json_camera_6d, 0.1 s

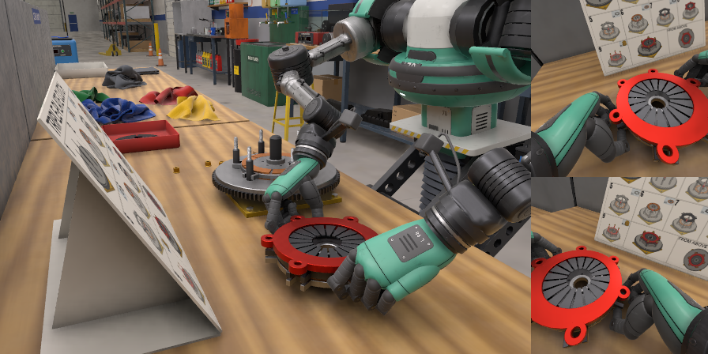R 55 103 728, 20 98 -7, -91 16 -39, 12, tips 16 27 108, 18 63 109, 7 45 62, -10 42 56, -22 42 51. L 124 150 590, -16 71 68, 92 -13 36, 11, tips 17 -29 107, 18 -65 108, 6 -45 63, -10 -42 56, -22 -42 51. Base. Camera 342, -1 -95 -32
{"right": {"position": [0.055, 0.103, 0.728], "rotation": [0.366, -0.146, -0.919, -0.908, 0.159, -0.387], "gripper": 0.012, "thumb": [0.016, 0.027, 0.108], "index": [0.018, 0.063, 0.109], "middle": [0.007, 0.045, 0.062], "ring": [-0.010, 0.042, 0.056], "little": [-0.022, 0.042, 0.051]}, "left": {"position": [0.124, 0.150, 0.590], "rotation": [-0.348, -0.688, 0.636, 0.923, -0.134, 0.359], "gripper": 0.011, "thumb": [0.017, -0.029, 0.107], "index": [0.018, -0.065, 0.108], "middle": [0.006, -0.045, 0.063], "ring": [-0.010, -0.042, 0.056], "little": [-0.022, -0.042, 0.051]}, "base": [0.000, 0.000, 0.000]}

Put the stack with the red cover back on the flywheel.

{"right": {"position": [0.055, 0.087, 0.721], "rotation": [0.369, -0.154, -0.917, -0.908, 0.150, -0.391], "gripper": 0.000, "thumb": [0.020, 0.051, 0.094], "index": [0.024, 0.035, 0.089], "middle": [0.007, 0.045, 0.062], "ring": [-0.010, 0.043, 0.055], "little": [-0.021, 0.042, 0.051]}, "left": {"position": [0.124, 0.135, 0.586], "rotation": [-0.342, -0.688, 0.640, 0.925, -0.127, 0.358], "gripper": 0.000, "thumb": [0.020, -0.052, 0.093], "index": [0.023, -0.040, 0.091], "middle": [0.007, -0.044, 0.062], "ring": [-0.011, -0.042, 0.056], "little": [-0.022, -0.042, 0.051]}, "base": [0.000, 0.000, 0.000]}
